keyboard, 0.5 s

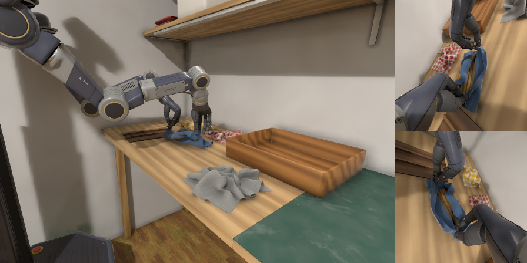R -1 237 854, -2 99 -15, 13 15 98, 0, tips 15 37 126, 20 49 125, 8 50 127, -13 47 122, -28 49 109. L -127 239 973, -15 99 -1, -99 -15 -2, 0, tips 13 -47 123, 22 -49 125, 3 -45 124, -13 -47 122, -28 -49 109. Base. Camera 1070, 0 27 96, 100 -1 0

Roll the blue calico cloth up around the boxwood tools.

R> d12 r2 s1 k1 e2 L> d1 r2 w13 q2 j2
